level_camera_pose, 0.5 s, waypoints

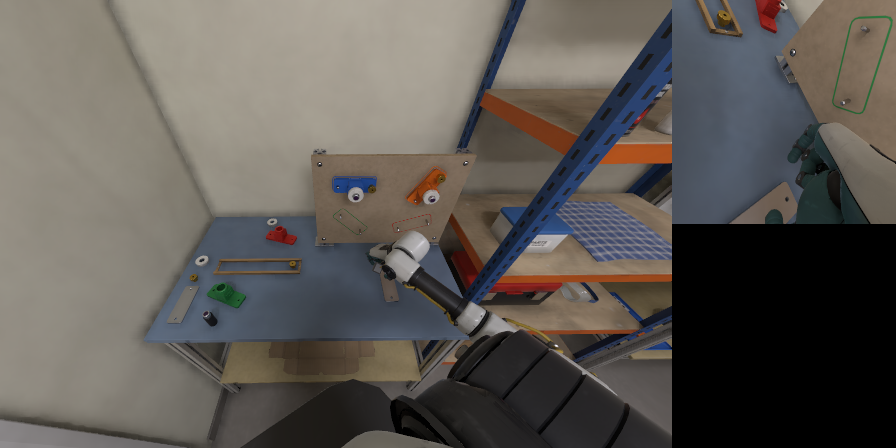R 150 649 469, 10 99 -3, -55 8 83, 35, tips 15 12 111, 16 81 111, 6 43 74, -10 40 66, -21 39 59. Base. Head -30 42. Camera 1544, 0 67 74, 100 0 0
R537662367510599497445508583035t500500500i500500500m500500500r500500500l500500500 B500500500 E500500

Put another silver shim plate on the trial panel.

R538662367510599497446508583035 B478516448
